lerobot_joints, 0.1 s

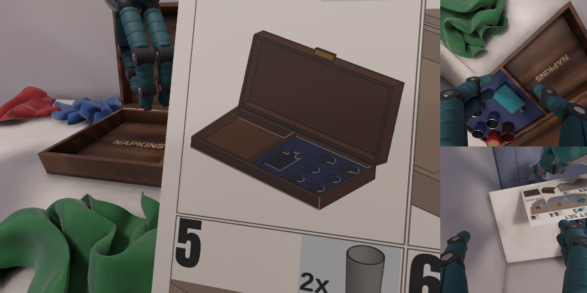R joints 12 146 13 79 -34 109 98, 310 -393 476, 0 0 -100, 0 100 0, 126, tips 0 -75 146, 12 74 147, -12 74 147. L joints 89 67 -69 110 -83 90 114, 432 203 138, 0 0 -100, 61 79 0, 57, tips 0 38 146, 12 -37 147, -12 -37 146. Torso joints 481. Base. Head 17 29. Camera 195 27 204, 84 26 -48, 30 -96 0
{"right_j1.pos": 11.7, "right_j2.pos": 146.4, "right_j3.pos": 13.0, "right_j4.pos": 79.0, "right_j5.pos": -34.2, "right_j6.pos": 109.0, "right_j7.pos": 98.2, "right_grip.pos": 100, "right_thumb_x.pos": 0.0, "right_thumb_y.pos": -74.9, "right_thumb_z.pos": 145.6, "right_index_x.pos": 11.5, "right_index_y.pos": 73.6, "right_index_z.pos": 146.7, "right_middle_x.pos": -11.5, "right_middle_y.pos": 73.6, "right_middle_z.pos": 146.7, "left_j1.pos": 88.7, "left_j2.pos": 66.9, "left_j3.pos": -69.4, "left_j4.pos": 109.7, "left_j5.pos": -83.1, "left_j6.pos": 89.6, "left_j7.pos": 114.3, "left_grip.pos": 45, "left_thumb_x.pos": 0.0, "left_thumb_y.pos": 37.8, "left_thumb_z.pos": 145.6, "left_index_x.pos": 11.5, "left_index_y.pos": -36.7, "left_index_z.pos": 146.6, "left_middle_x.pos": -11.5, "left_middle_y.pos": -36.5, "left_middle_z.pos": 146.2, "t1.pos": 481.4, "forward.pos": 0.0, "left.pos": 0.0, "turn_left.pos": 0.0, "pan.pos": 17.3, "tilt.pos": 28.5}

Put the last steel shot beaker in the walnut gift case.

{"right_j1.pos": 11.8, "right_j2.pos": 146.4, "right_j3.pos": 13.0, "right_j4.pos": 79.0, "right_j5.pos": -34.2, "right_j6.pos": 109.0, "right_j7.pos": 98.2, "right_grip.pos": 100, "right_thumb_x.pos": 0.0, "right_thumb_y.pos": -74.9, "right_thumb_z.pos": 145.6, "right_index_x.pos": 11.5, "right_index_y.pos": 73.6, "right_index_z.pos": 146.8, "right_middle_x.pos": -11.5, "right_middle_y.pos": 73.6, "right_middle_z.pos": 146.8, "left_j1.pos": 85.7, "left_j2.pos": 75.2, "left_j3.pos": -68.2, "left_j4.pos": 114.7, "left_j5.pos": -82.1, "left_j6.pos": 88.7, "left_j7.pos": 110.8, "left_grip.pos": 46, "left_thumb_x.pos": 0.0, "left_thumb_y.pos": 37.7, "left_thumb_z.pos": 145.6, "left_index_x.pos": 11.5, "left_index_y.pos": -37.1, "left_index_z.pos": 146.7, "left_middle_x.pos": -11.5, "left_middle_y.pos": -36.9, "left_middle_z.pos": 146.2, "t1.pos": 481.4, "forward.pos": 0.0, "left.pos": 0.0, "turn_left.pos": 0.0, "pan.pos": 17.1, "tilt.pos": 28.5}
